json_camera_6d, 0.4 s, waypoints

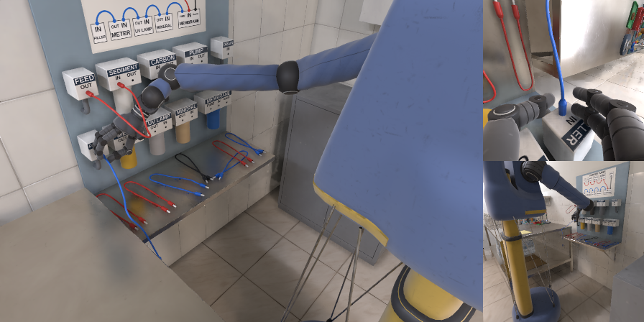R -476 -21 1137, -65 75 9, -46 -31 -83, 28, tips 0 -26 176, 15 25 178, -15 24 177. Base. Camera 1644, 4 -82 -57
{"arm": {"position": [-0.476, -0.021, 1.137], "rotation": [0.599, 0.584, -0.548, -0.463, -0.306, -0.832], "gripper": 0.028, "thumb": [0.000, -0.026, 0.176], "index": [0.015, 0.025, 0.178], "middle": [-0.015, 0.024, 0.177]}, "base": [0.000, 0.000, 0.000]}

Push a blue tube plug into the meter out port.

{"arm": {"position": [-0.430, -0.026, 1.127], "rotation": [0.554, 0.546, -0.628, -0.488, -0.398, -0.777], "gripper": 0.033, "thumb": [0.000, -0.029, 0.176], "index": [0.015, 0.028, 0.178], "middle": [-0.015, 0.027, 0.177]}, "base": [0.000, 0.000, 0.000]}
